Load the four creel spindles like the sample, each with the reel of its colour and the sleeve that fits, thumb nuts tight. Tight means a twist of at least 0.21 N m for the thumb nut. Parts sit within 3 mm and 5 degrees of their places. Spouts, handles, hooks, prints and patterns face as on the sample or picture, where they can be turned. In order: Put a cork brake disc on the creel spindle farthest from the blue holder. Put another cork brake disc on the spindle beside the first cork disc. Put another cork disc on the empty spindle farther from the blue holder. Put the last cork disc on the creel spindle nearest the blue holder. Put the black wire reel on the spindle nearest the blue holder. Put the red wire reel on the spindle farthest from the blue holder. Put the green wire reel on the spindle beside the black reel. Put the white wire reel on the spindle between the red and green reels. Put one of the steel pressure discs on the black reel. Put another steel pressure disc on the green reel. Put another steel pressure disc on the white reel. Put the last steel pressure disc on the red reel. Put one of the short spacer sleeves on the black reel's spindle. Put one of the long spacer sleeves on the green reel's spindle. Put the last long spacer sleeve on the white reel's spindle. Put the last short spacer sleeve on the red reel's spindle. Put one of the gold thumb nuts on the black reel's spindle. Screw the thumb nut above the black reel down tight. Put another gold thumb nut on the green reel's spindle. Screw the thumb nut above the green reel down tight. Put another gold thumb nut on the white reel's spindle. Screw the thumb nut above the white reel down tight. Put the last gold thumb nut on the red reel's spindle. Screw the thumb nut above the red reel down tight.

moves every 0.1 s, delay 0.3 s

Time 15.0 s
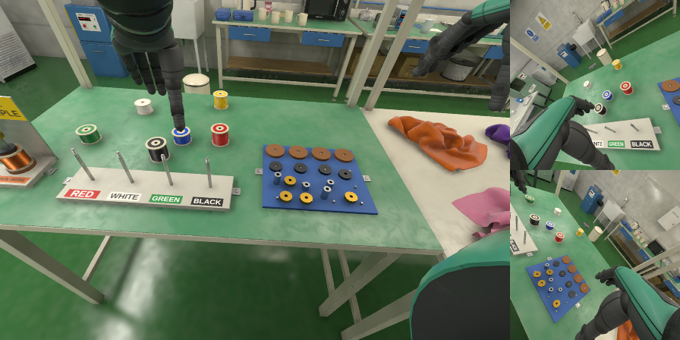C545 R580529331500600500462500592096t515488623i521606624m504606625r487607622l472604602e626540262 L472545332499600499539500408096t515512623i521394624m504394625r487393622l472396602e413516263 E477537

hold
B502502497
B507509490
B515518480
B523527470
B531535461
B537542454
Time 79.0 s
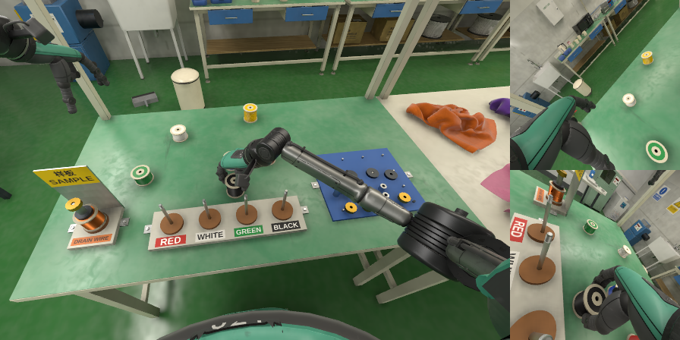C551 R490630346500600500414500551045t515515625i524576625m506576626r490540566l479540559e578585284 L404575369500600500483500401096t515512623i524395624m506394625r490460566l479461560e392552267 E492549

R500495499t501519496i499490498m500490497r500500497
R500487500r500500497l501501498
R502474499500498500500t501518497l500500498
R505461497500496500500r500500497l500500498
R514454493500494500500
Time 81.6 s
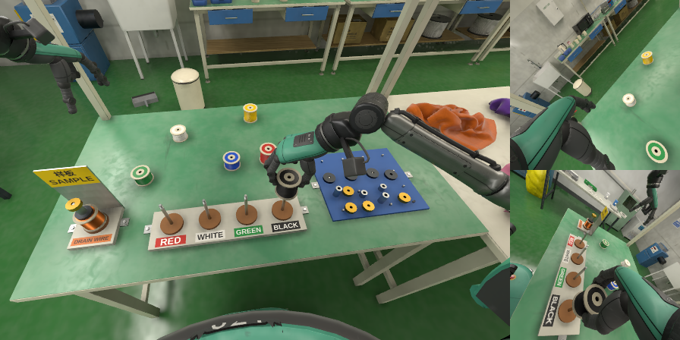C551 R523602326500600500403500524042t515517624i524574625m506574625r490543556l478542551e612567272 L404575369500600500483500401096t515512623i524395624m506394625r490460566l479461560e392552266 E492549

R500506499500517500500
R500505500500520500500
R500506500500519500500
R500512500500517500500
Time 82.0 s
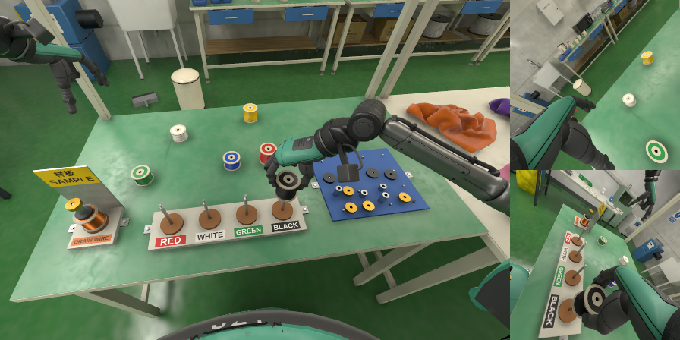C551 R523604326500600500406500535042t515517624i524574625m506574625r490543556l478542551e613568270 L404575370500600500483500401096t515512623i524395624m506394625r490460566l479461560e392552266 E492549

R500519499500514500500
R500528500500509500500
R500531500
R500532500
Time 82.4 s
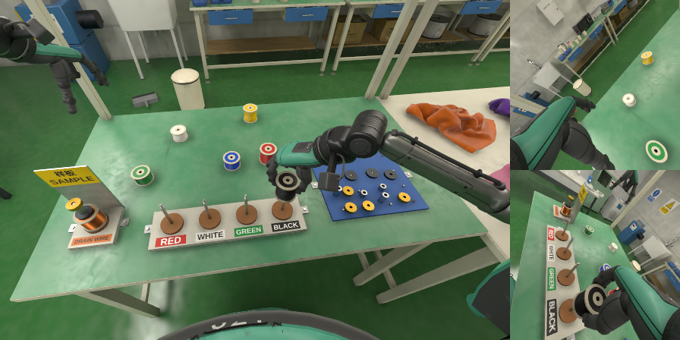C551 R523606327500600500416500555042t515517624i524574625m506574625r490543556l478542551e614568268 L404575370500600500483500401096t515512623i524395624m506394625r490460566l479461560e392552267 E492549

R500527500
R500520500
R500514500
hold
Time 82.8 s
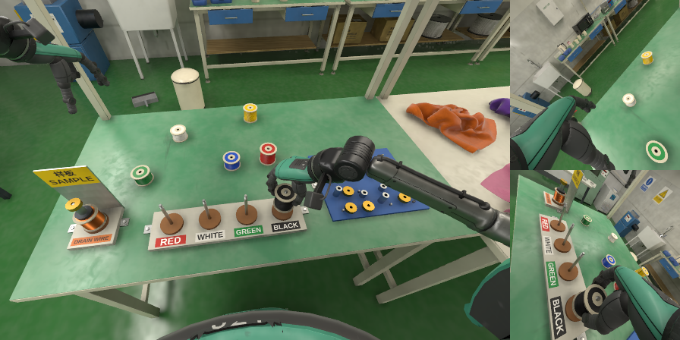C551 R523619327500600500421500561042t516516625i524574625m506574625r490543556l478542551e612572264 L404575370500600500483500401096t515512623i524395624m506394625r490460566l479461560e392552267 E492549

R500501500
hold
hold
Rt500510499i499496500m500496499
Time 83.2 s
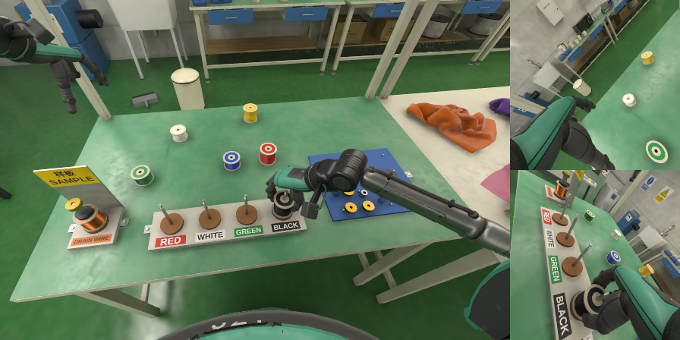C551 R523625327500600500421500561042t516516625i524574625m506574625r490543556l478542551e612574263 L404575370500600500483500401096t515512623i524395624m506394625r490460566l479461560e392552266 E492549

Rt501500500i500500501m500499500
Rt500499500i500501500m500501500
Rt500499500i500502500m500502500
Rt500498500i500502499m500502500
Rt500498500i500503500m500503500
Rt500493500i500508500m500509500r500498504l501498502
Rt499489500i500514500m500514500l501497503
Rm500512500r500498507l501498505
Ri500508500
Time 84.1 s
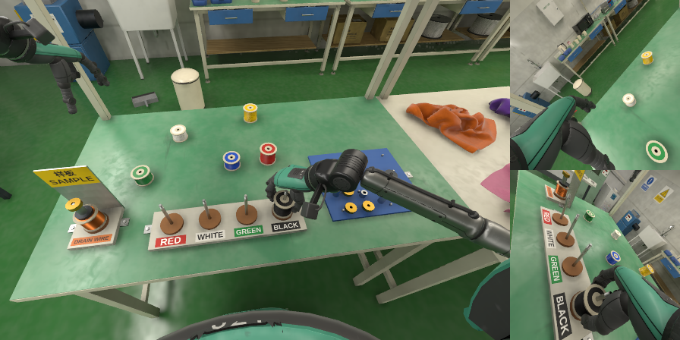C551 R523625327500600500421500561048t516513625i524577625m506577625r490543556l478542551e612574263 L404575370500600500483500401096t515512623i524395624m506394625r490460566l479461560e392552267 E492549

Rr500500503l500500503
Rr500500502
R500492501r500500502l500500502
R500476503
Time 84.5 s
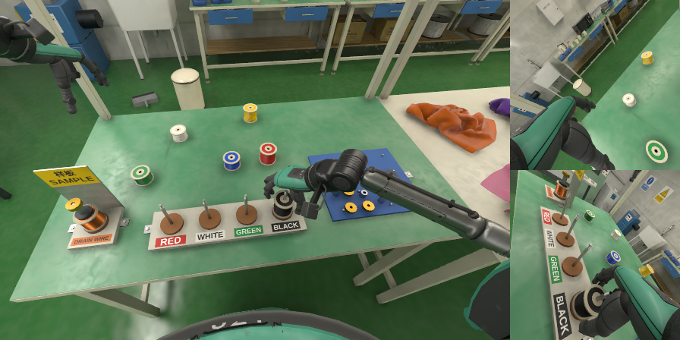C551 R523625327500600500421500561072t515503625i524590625m506590625r490541562l479539556e612574263 L404575370500600500483500401096t515512623i524395624m506394625r490460566l479461560e392552267 E492549

R498468512r500500502l500500502
R496472524
R494483538500499500500
R492492548
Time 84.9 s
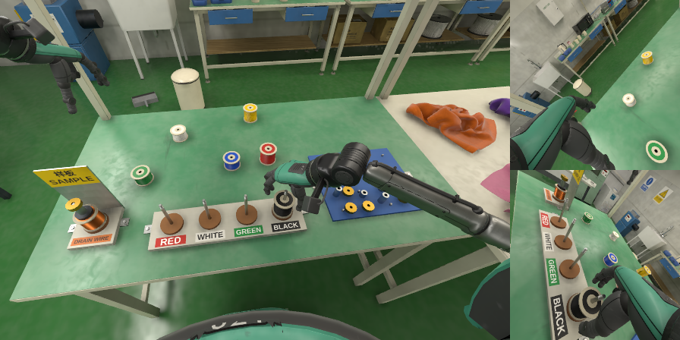C551 R523619328500600501421499561074t515502625i524592626m506591625r490541565l478539558e612573264 L404575370500600500483500401096t515512623i524395624m506394625r490460566l479461560e392552267 E492549

R491499553
R491502554
R492505554500499500500
R492507553
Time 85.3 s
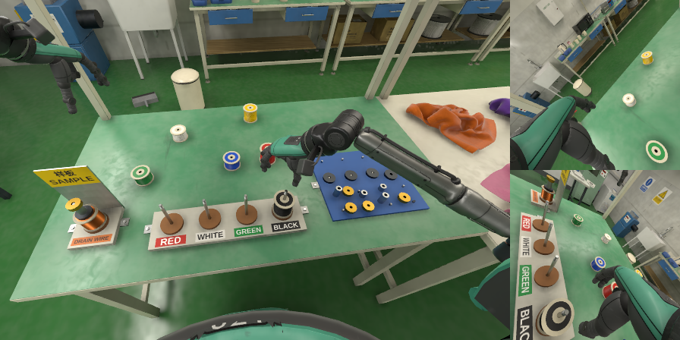C551 R521613343500600500420500561074t515502625i524591626m506591625r490541566l478539559e606574273 L404575370500600500483500401096t515512623i524395624m506394625r490460566l479461560e392552267 E492549

R492510550
R493511544
R495513534
R497516522
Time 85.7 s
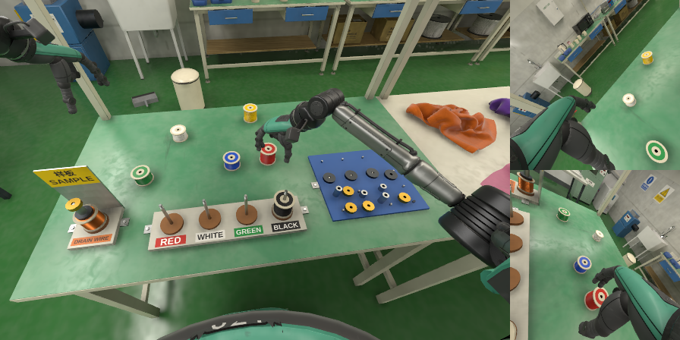C551 R517615364500600499420501560074t515502625i524592626m506591625r490541566l478539559e592575286 L404575370500600500483500401096t515512623i524395624m506394625r490460566l479461560e392552267 E492549

R499514511
R500508504
hold
R500501500501500500500
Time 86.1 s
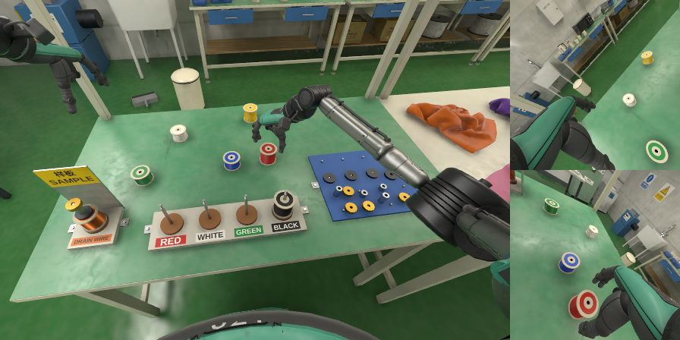C551 R515621376500600499420500559074t515502625i524592626m506591625r490541566l478539559e581574293 L404575369500600500483500401096t515512623i524395624m506394625r490460566l479461560e392552266 E492549

hold
hold
R501508500
R502516500
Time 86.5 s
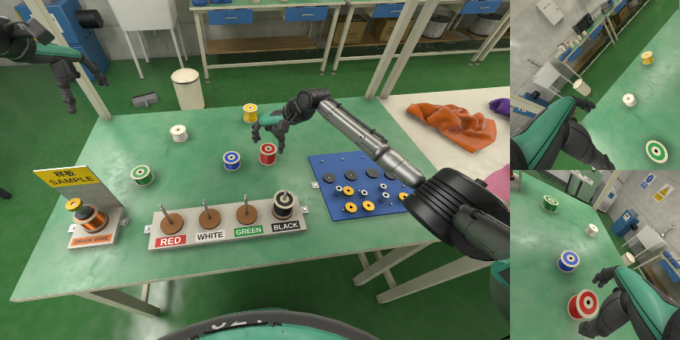C551 R515622377500600500420500560074t515502625i524592626m506591625r490541566l478539559e580574293 L404575370500600500483500401096t515512623i524395624m506394625r490460566l479461560e392552267 E492549

R501519499
R500514499
R500510500
R501507500
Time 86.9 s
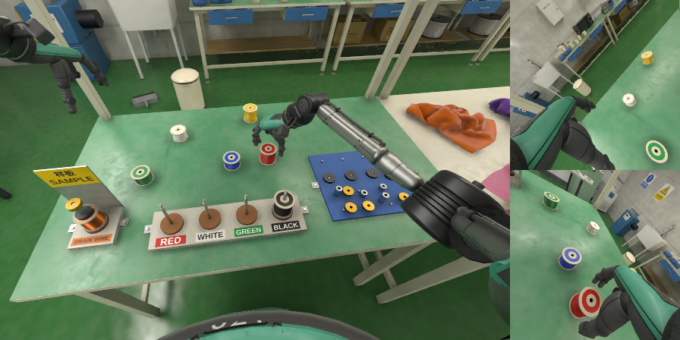C551 R516626377500600500420500560074t515502625i524592626m506591625r490541566l478539559e579575293 L404575370500600500483500401096t515512623i524395624m506394625r490460566l479461560e392552267 E492549

R500504500
hold
hold
hold
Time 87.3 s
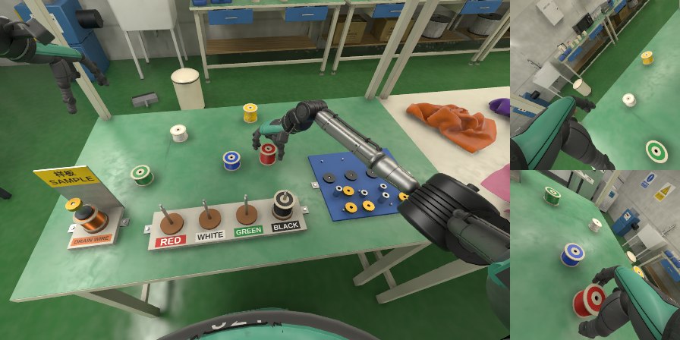C551 R516630377500600500420500560074t515502625i524592626m506591625r490541566l478539559e578577292 L404575370500600500483500401096t515512623i524395624m506394625r490460566l479461560e392552267 E492549

Rt500503500i500496500m500495500
hold
Rt500503500i500496500m500495500
Rt500503500i500496500m500495500
Rt500503500i500496500m500495500
Rt500503500i500496500m500495500
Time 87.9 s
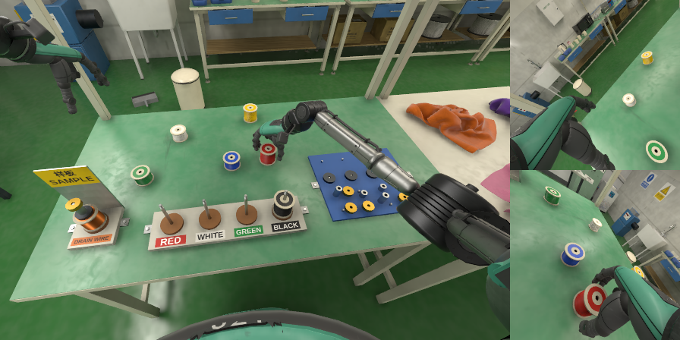C551 R516630377500600500420500560068t515504625i524588626m506587625r490541566l478539559e578577292 L404575370500600500483500401096t515512623i524395624m506394625r490460566l479461560e392552266 E492549

Rt500503500i500496500m500495500
Rt500504500i500496500m500495500
Ri500495500m500495500
Rt500504500i500495500m500495500
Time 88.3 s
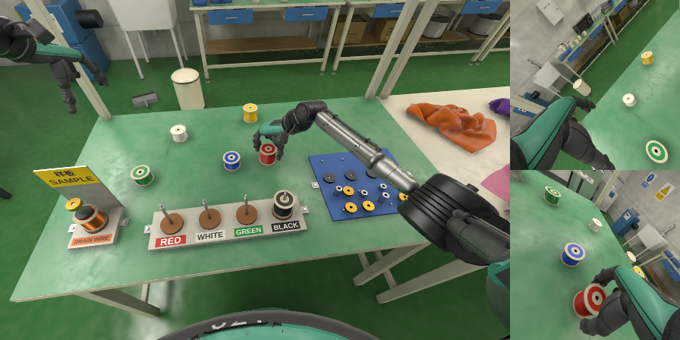C551 R516630377500600500420500560059t515508625i524583626m506580625r490541566l478539559e578577292 L404575370500600500483500401096t515512623i524395624m506394625r490460566l479461560e392552266 E492549

Rt500504500i500495500m500495500
Rt500504500i500494500m501500500
Rt500505500i500494500
Rt500500499i500494500
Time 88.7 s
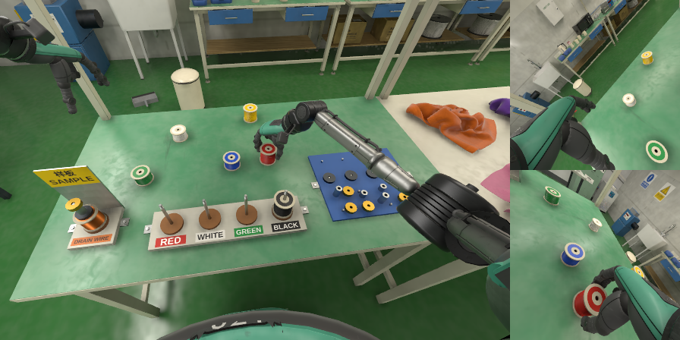C551 R516630377500600500420500560050t515511625i524578626m506576626r490541566l478539559e578577292 L404575370500600500483500401096t515512623i524395624m506394625r490460566l479461560e392552266 E492549

Rt500503499i500498499m500497499
Rt501510499i499495499m499493499r500500498l501500499
Rt502518498i499493498m499491498r500500497l501501497
Rt502519498i499492499m500492498
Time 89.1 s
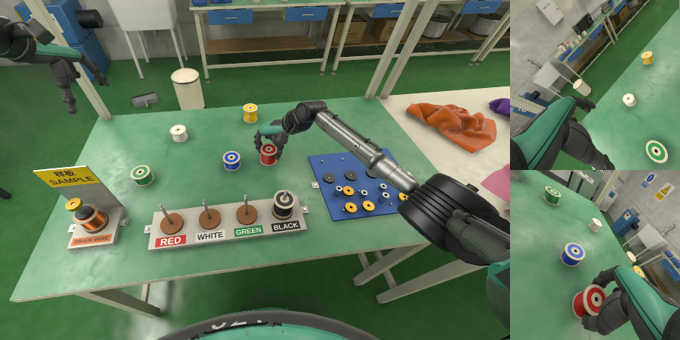C551 R516630377500600500420500560047t515513624i524573626m507576625r490541566l478539559e578577292 L404575370500600500483500401096t515512623i524395624m506394625r490460566l479461560e392552266 E492549

R500494500t501519497i499490498m500491498r500500497
R500485499500499500500r500500497l500500498
R493475494500498500500l500500498
R483468484500497500500r500500497l500500498
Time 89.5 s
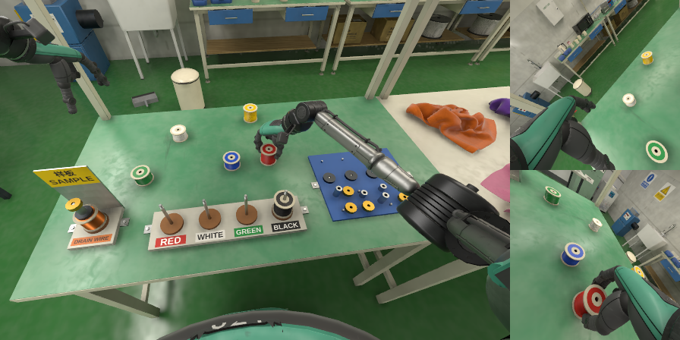C551 R516630377500600500420500560043t515515624i524573626m506573625r490541563l479540556e578577292 L404575370500600500483500401096t515512623i524395624m506394625r490460566l479461560e392552266 E492549

R471466474500495500500l500501498
R464470467500494500500r499501497l500501498
R460475463500493500500e498500501
R458479461499493500500r500501498l500501498
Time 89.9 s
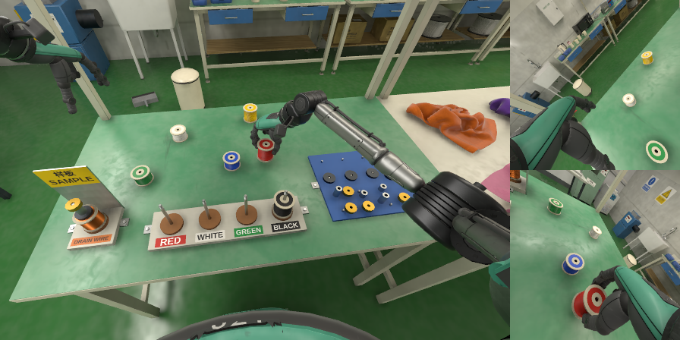C551 R510619372500600500417500556043t515515624i524573625m506573625r491541559l479540554e580576292 L404575369500600500483500401096t515512623i524395624m506394625r490460566l479461560e392552266 E492549

R458480461499492500500
R457480461500492500500
R458481461500492500500r499501499
R457482460500492500500
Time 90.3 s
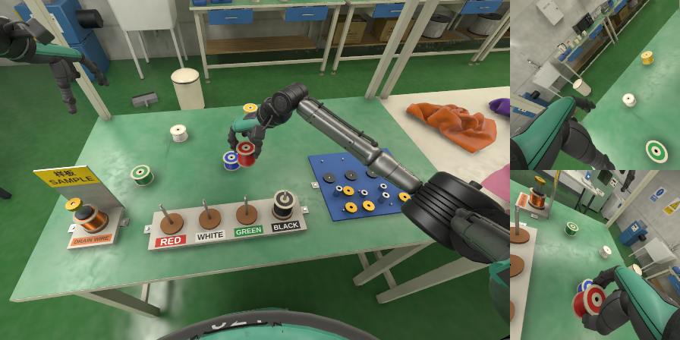C551 R496611359500600500413500549043t515515624i524573625m506573625r490542557l478541552e579576292 L404575369500600500483500401096t515512623i524395624m506394625r490460566l479461560e392552266 E492549

R458483461499492500500
R457483461499492500500
R457484461500492500500
R457486460500492501500
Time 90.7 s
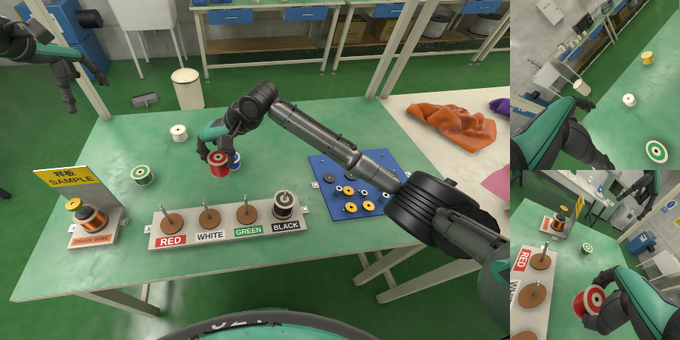C551 R476603341500600500408500538043t515515624i524573625m506573625r490542556l478542551e570577294 L404575370500600500483500401096t515512623i524395624m506394625r490460566l479461560e392552267 E492549

R459489461500493501500
R461492464500494500500
R468497470500496500500
R477505479500497500500
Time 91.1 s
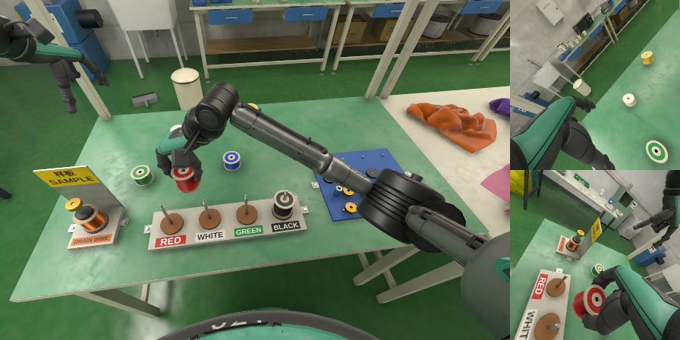C551 R459598326500600500404500528043t515515624i524573625m506573625r489542556l478542551e558577295 L404575369500600500483500401096t515512623i524395624m506394625r490460566l479461560e392552266 E492549

R488509488
R495506495
hold
hold
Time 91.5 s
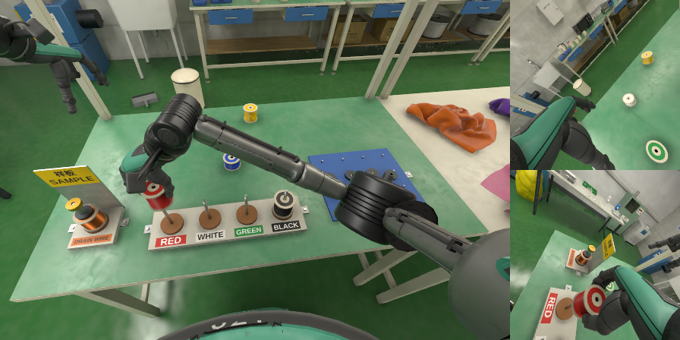C551 R450599317501600500403501524043t515515624i524573625m506573626r489542556l478542551e551577295 L404575370500600500483500401096t515512623i524395624m506394625r490460566l479461560e393552267 E492549

R501498500m500490497
hold
R500500500
R500502500
R499504500
R499504501
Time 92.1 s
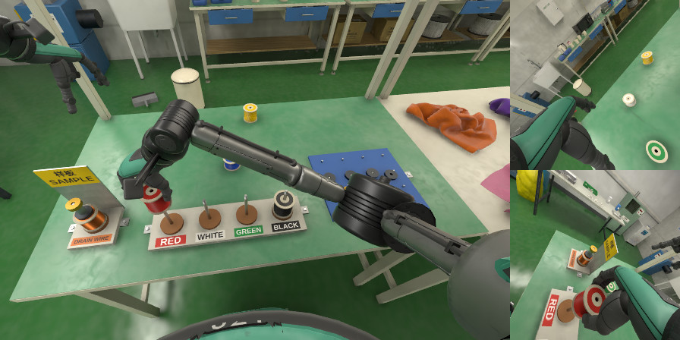C551 R449600316500600500403500524043t515515624i524573625m506573625r489542556l478542551e551578294 L404575369500600500483500401096t515512623i524395624m506394625r490460566l479461560e392552266 E492549

R500505501500503500500
R501506500500506500500
R501506499500512500500
R500506499500517501500
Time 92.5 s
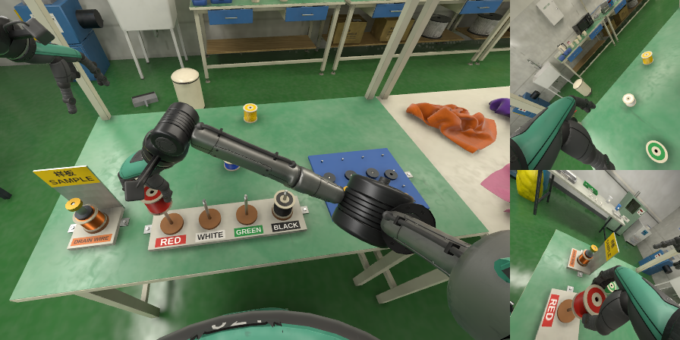C551 R448602317500600500403500524043t515515624i524573625m506573625r489542556l478542551e550578294 L404575369500600500483500401096t515512623i524395624m506394625r490460566l479461560e392552266 E492549

R500505500500520500500
R500506500500520500500
R501511500500517499500
R501519500500514499500
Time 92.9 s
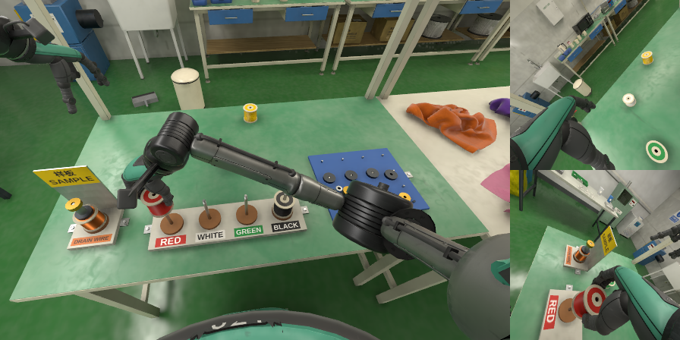C551 R449605317499600500409499541043t515515624i524573625m506573625r489542556l478542551e550581291 L404575369500600500483500401096t515512623i524395624m506394625r490460566l479461560e392552266 E492549

R500528500500508500500
R500531500
R501532500e506506494
R501528500
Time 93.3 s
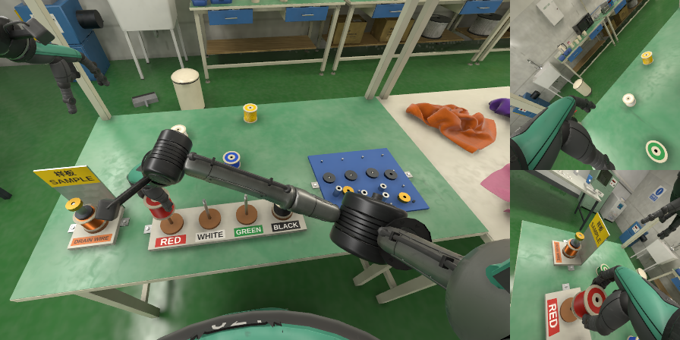C551 R449609317500600500419500559042t515515624i524572625m507572625r489542556l478542551e549584289 L404575370500600500483500401096t515512623i524395624m506394625r490460566l479461560e392552267 E492549

R501520500
R500513500
R500506500
hold
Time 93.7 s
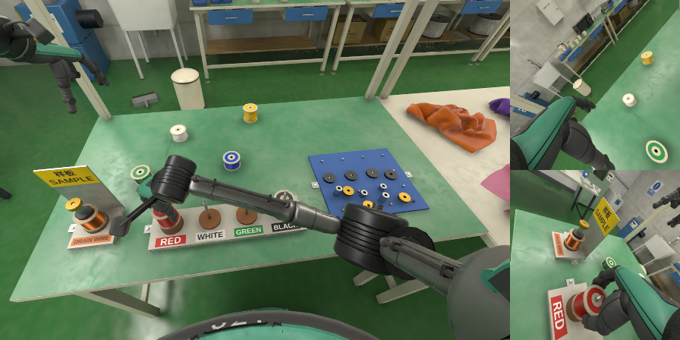C551 R449621317500600500421500561042t515515624i524572625m507572625r489542556l478542551e551586286 L404575370500600500483500401096t515512623i524395624m506394625r490460566l479461560e392552267 E492549

hold
R500500500t501514498i499493499m500493498 Lt500497501i500506501m500503500
R500500500t500505500i500498500m500498500 Lt500492501i500511501m500508500
Rt500499500i500501500m500501500 Lt500488501i500513501m500512500
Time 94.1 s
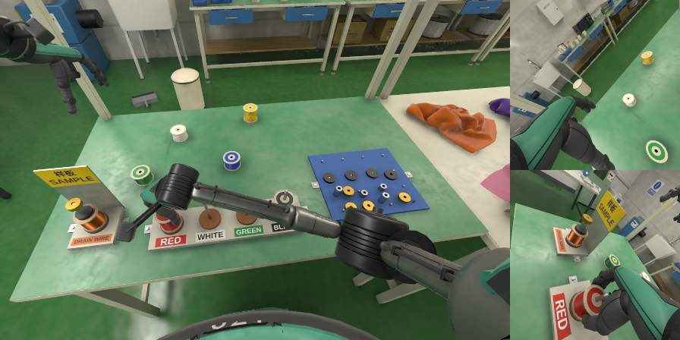C551 R449625317500600500421500561043t515515624i524572625m507572625r489542556l478542551e551587285 L404575370500600500483500401096t515512623i524395624m506394625r490460566l479461560e392552267 E492549

Rt500499500i500501500 Lt500489500i500505500m500512500
Rt500499500i500502500m500502500 Lt500495500i500503500m500505500
Rt500498500i500502500m500502500
Rt500495500i500507500m500508500r500499501l500499501 Lt500499500i500502500m500501500
Rt500490500i500513500m500513500r500499504l500500503
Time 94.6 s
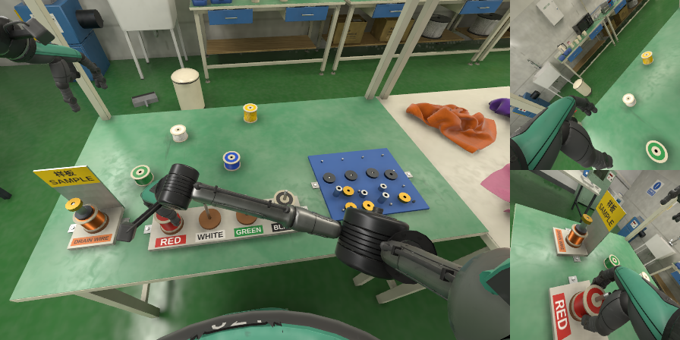C551 R449625317500600500421500561046t515513624i524574625m507574625r489542556l478542551e551587285 L404575370500600500483500401080t515501624i524407626m506405625r490460566l479461560e392552267 E492549

Rt500489500i500515500m500515500l501498505
Rt500494500r500499507l500499503
Ri499505500l501497504
Rr500499505
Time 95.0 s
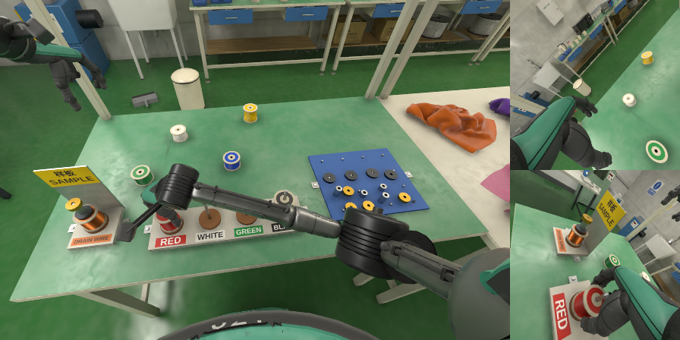C551 R449625317500600500421500561058t515508625i524580626m507581625r490542558l478541552e551587285 L404575370500600500483500401076t515499624i524409626m506408625r490460566l479461560e392552267 E492549

R501496500r500500502l501499503
R502479500r500500501
R506461502500499500500r500500501
R518452506500498500500l500501501
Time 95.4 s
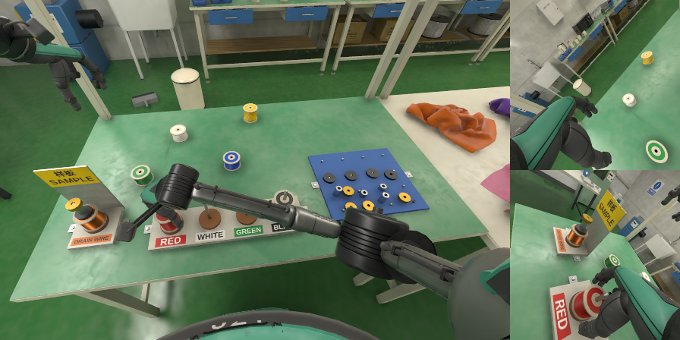C551 R449625317500600500421500561074t515502625i524591626m507591625r490540565l478538557e551587285 L404575370500600500483500401075t515498624i524409626m506408625r490460566l479461560e392552267 E492549

R532456510500497499500
R545467513500496499500
R552477515500495500500 L502501499500499500500
R557486517499495500500e550491501 L506505494500496500500
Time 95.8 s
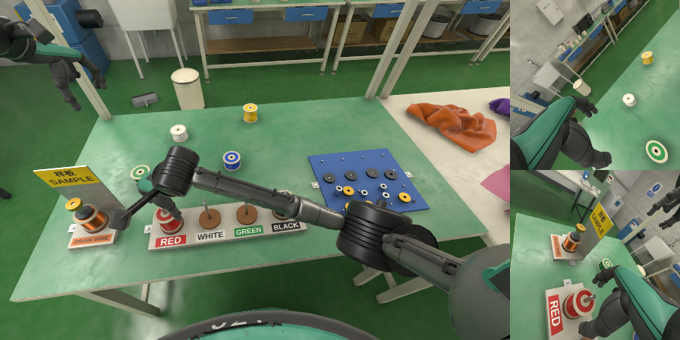C551 R452612318499600500420499560074t515502625i523591626m507591625r490540566l479539559e553585288 L404575370500600500483500401075t515498624i524409626m506408625r490460566l479461560e392552267 E492549

R558491517499495500500e551490498 L511512488501491500500
R558494517500495499500e551489494 L514522484501487500500
R557496516500495499500 L514531483500483500500
R557496517500495500500 L513533485499482500500
